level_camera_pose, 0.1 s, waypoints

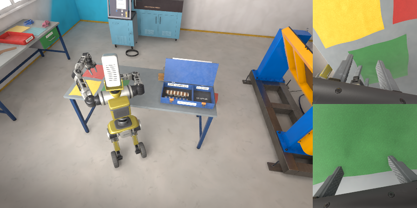R -469 1355 1468, 3 97 23, 100 -1 -8, 95. L -663 1179 1560, 14 99 -2, 63 -8 77, 50. Base. Camera 1386, 2 73 68, 100 -2 0
R383839617503597523600499492095 L334795640514599498563492577050 B500500500

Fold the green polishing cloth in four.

R385835618501598519600498506090 L337799642514599498562493578047
